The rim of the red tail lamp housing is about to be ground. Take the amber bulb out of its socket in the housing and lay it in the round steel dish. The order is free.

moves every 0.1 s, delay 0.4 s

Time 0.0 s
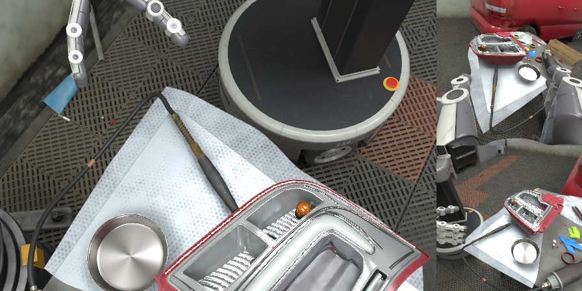C566 R464658360540542418412492453152t500408676i530590678m500590678r470590678e491549431

hold
Ri500503499r500503499
Ri500513494r500513494
Ri500520490r500520490
Ri500528483r500528483
Ri500521485r500521485
Ri500511491r500511491
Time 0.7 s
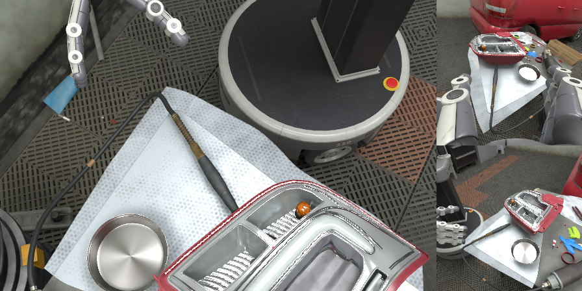C566 R464658360540542418412492453152t500408676i530592678m500590678r470592678e491549431

Ri500505496r500505496
hold
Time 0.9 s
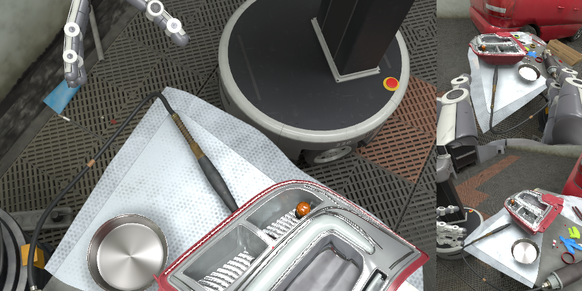C566 R464658360540542418412492453152t500408676i530606671m500590678r470606671e491549431

Rt500501500i500507494m500499500r500507494
R503501497501499501500t500509500m500491500
